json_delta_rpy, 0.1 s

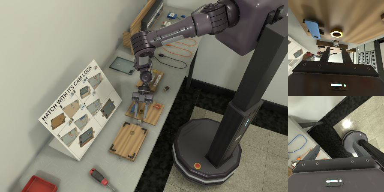R 375 -399 1037, 0 0 -100, -100 0 0, 110. L 169 521 906, -52 56 -64, -74 -68 0, 38. Base. Camera -464 971 2025, 51 -38 -78, -60 -80 1

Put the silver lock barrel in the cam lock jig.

{"left": {"position": {"x": -1.0, "y": 1.2, "z": -2.7}, "rotation": {"roll": 0.0, "pitch": 0.0, "yaw": 0.5}}}
